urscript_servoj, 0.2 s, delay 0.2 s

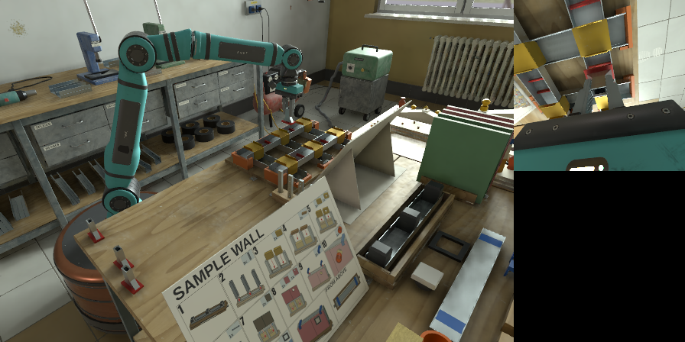R joints -39 14 87 0 78 -31, 640 462 151, 0 0 -100, -94 35 0, 22. Base. Camera 1058 -745 664, -36 76 -53, 91 41 -4
servoj([-0.6737, 0.2514, 1.5225, -0.0026, 1.3667, -0.5415])
rq_move(205)
set_base([0.000, 0.000, 0.0000])

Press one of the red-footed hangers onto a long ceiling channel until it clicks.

servoj([-0.6882, 0.2832, 1.5056, 0.0004, 1.3471, -0.5271])
rq_move(255)
